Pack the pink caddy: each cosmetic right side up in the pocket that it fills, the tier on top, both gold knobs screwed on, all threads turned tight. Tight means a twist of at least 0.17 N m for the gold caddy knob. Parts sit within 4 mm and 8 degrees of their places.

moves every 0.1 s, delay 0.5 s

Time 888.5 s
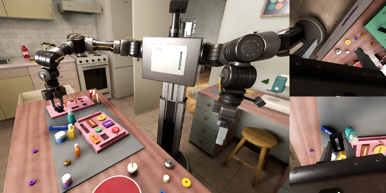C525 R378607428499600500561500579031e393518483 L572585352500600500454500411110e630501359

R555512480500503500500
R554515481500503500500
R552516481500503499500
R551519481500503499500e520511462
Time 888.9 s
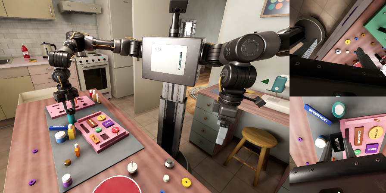C525 R397607421500600500564500577031e395516478 L572585352500600500454500411110e630501359

R549523481500503500500
R547527482500503500500
R539529486
R528527490
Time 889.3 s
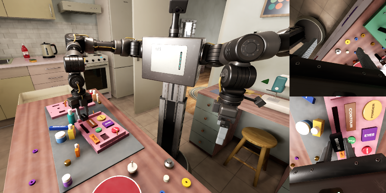C525 R418612413499600500568501574031e399519465 L572585352500600500454500411110e630501359

R516522494499501500500
R506515498
R501508500
hold
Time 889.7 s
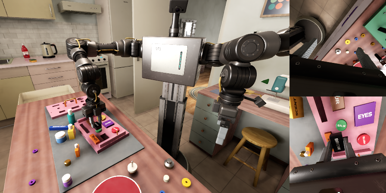C525 R440622404500600500571500570031e410528447 L572585352500600500454500411110e630500359

hold
hold
R500501500
R500503500
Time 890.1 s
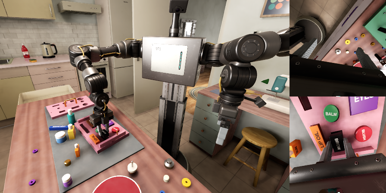C525 R446630402500600500572500570031e412533443 L572585352500600500454500411110e630500359

R501506500
R500507500
R500508500
R500506500
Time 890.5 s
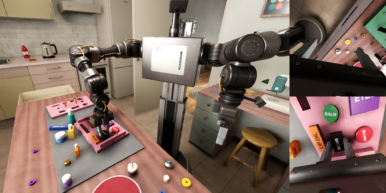C525 R446631402500600500572500570031e412533443 L572585352500600500454500411110e630500359

R500504500
hold
hold
R500500501500499500510
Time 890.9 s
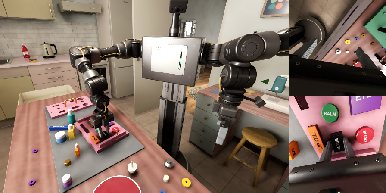C525 R446633402500600500572500570031e413534443 L572585352500600500454500411110e630500359

hold
hold
hold
R500499500
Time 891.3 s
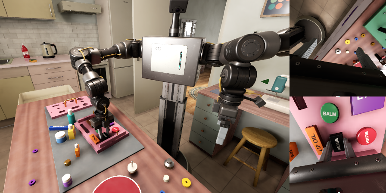C525 R446635402500600500572500570031e413536443 L572585352500600500454500411110e630500359

R500494500
R498487500500500500493
R491478502500498500500
R481473505500494500500e488477513
R467472508500490500500e483473521
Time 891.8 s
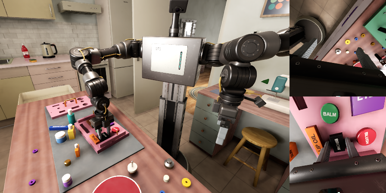C525 R446635402500600500571500570041e413536443 L572585352500600500454500411110e630500359

R457475511500487500500
R450479513501485499500
R449484513501484500500
R447488513500484500500
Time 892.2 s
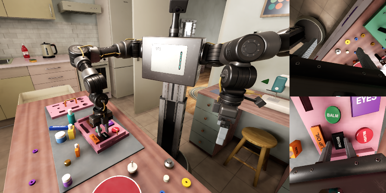C525 R443627403500600500569501573034e410530446 L572585352500600500454500411110e630501359

R447490513500483500500
R447493513500483500500
R447495513500483501500e492492519
R446498513500483501500e493494517
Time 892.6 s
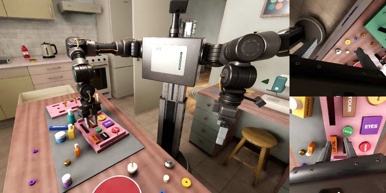C525 R427619407500600500555500583034e404523454 L572585352500600500454500411110e630501359

R447501513500483500500e495496513
R446506514500483500500e495505511
R448510513500484500500e496512507
R451517512500485501500e497520502
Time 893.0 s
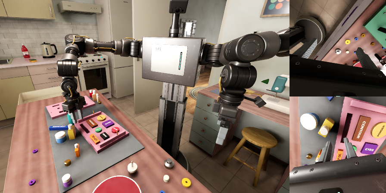C525 R406615412500600500535500594034e399520466 L572585352500600500454500411110e630501359

R456524510500486501500e499526496
R467530508500489501500e502525492
R480530505500493500500
R491523502
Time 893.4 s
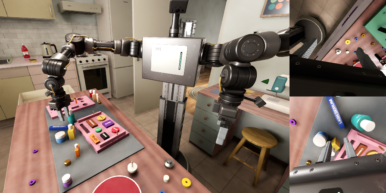C525 R382617418501600500510500600034e396521472 L572585352500600500454500411110e630501359

R497515500
R500507500
R500503500
hold
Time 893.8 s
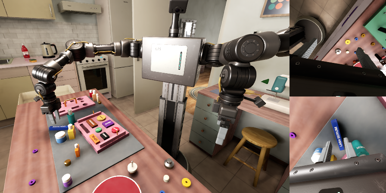C525 R368628422501600500495500600034e397530469 L572585352500600500454500411110e630501359

hold
hold
R501501500500499501500
R502504500
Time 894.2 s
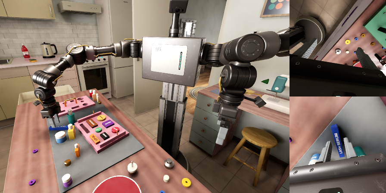C525 R367632422501600500494500600034e397533468 L572585352500600500454500411110e630501359

R502508500500499500500
R501511500
R500511500
R500510500
R500506500
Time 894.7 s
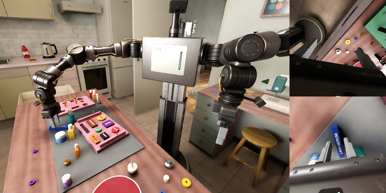C525 R367633422500600500493500600034e397533468 L572585352500600500454500411110e630501359

hold
hold
R500500500500500500481
hold
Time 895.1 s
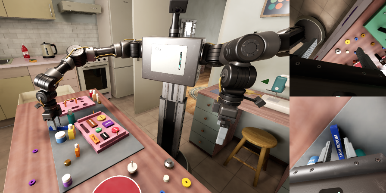C525 R368636422500600500493500600034e398536467 L572585352500600500454500411110e630501359

hold
hold
hold
R500499500500500500496
R500498500
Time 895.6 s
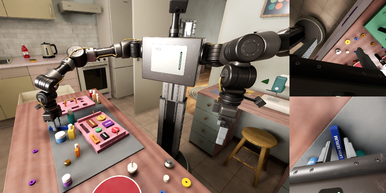C525 R368638422500600500493500600029e398537466 L572585352500600500454500411110e630501359

R500493500
R502486501
R506472500499504500500
R513462501500508500500
R522461500500513500500
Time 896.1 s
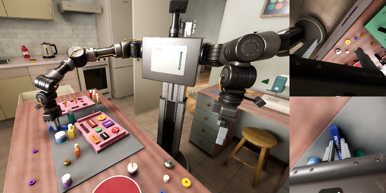C525 R368637422500600500493500600017e398537466 L572585352500600500454500411110e630501359

R530468500500517500500
R533479500500520500500
R533486500500521499500
R534494501501520499500e499495504
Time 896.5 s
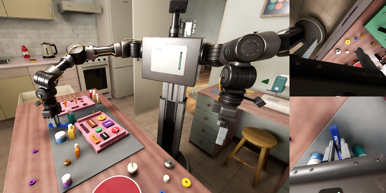C525 R370628422500600500498500600017e396530471 L572585352500600500454500411110e630501359

R534498500501520499500
R534502500500521500500
R534505500500521500500
R534510500500521499500
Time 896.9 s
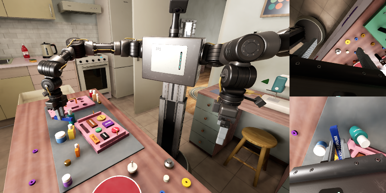C525 R380618422499600499520501598017e394525476 L572585352500600500454500411110e630501359

R533515500500520499500
R528522500500517500500
R523526500500514500500
R514524501500509500500
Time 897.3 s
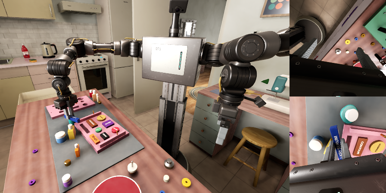C525 R394618422499600500547500588017e394525477 L572585352500600500454500411110e630501359

R507517500
R501508500
hold
hold
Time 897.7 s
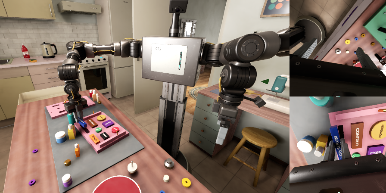C525 R406625422500600500568500574017e394530476 L572585352500600500454500411110e630501359

hold
R501501500
R501503500
R501506500
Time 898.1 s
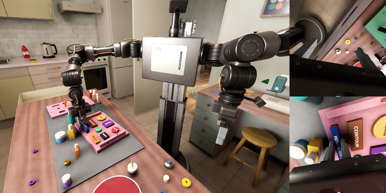C525 R409631422500600500572500570017e395534474 L572585352500600500454500411110e630501359

R500508500
R500508500
R500507500
hold
hold
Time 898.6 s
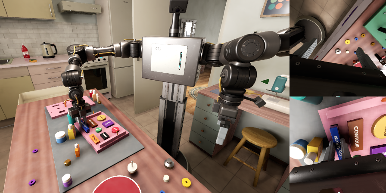C525 R409631421500600500572500570017e395535474 L572585352500600500454500411110e630501359

hold
R500500500500500500510
hold
hold
